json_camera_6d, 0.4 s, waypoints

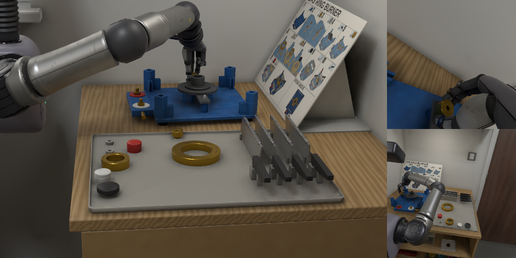R -5 -147 1734, -2 93 36, 32 -33 89, 22, tips 12 23 105, 20 57 106, 5 57 106, -8 34 55. Base. Camera 549, 2 -93 -36
{"arm": {"position": [-0.005, -0.147, 1.734], "rotation": [-0.947, -0.133, 0.292, 0.320, -0.331, 0.888], "gripper": 0.022, "thumb": [0.012, 0.023, 0.105], "index": [0.020, 0.057, 0.106], "middle": [0.005, 0.057, 0.106], "ring": [-0.008, 0.034, 0.055]}, "base": [0.000, 0.000, 0.000]}

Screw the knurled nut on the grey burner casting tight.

{"arm": {"position": [-0.005, -0.147, 1.733], "rotation": [-0.958, -0.122, 0.258, 0.285, -0.335, 0.898], "gripper": 0.003, "thumb": [0.016, 0.053, 0.091], "index": [0.017, 0.040, 0.100], "middle": [0.004, 0.042, 0.099], "ring": [-0.008, 0.034, 0.053]}, "base": [0.000, 0.000, 0.000]}
